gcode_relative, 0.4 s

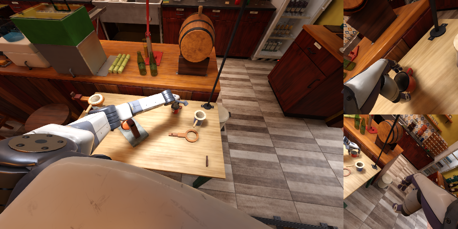R 530 -340 1309, 0 0 -100, 91 43 0, 46, tips 15 16 124, 24 77 125, 7 77 125, -10 40 66, -22 40 59. L 650 232 850, 0 0 -100, -100 -6 0, 72, tips 15 -4 125, 24 -91 125, 7 -91 125, -10 -40 66, -21 -39 59. Base. Camera 116 29 1560, 53 23 -82, 40 -92 0

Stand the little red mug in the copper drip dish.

T2 G91 G1 X0.0 Y0.0 Z0.0 A0.0 B0.0 C0.0 S60.2
T2 M100 (thumb) 0.0 -2.3 0.1
T2 M100 (index) -0.1 5.1 0.2
T2 M100 (middle) 0.0 7.2 0.0
T2 M100 (little) -0.9 -0.2 1.5
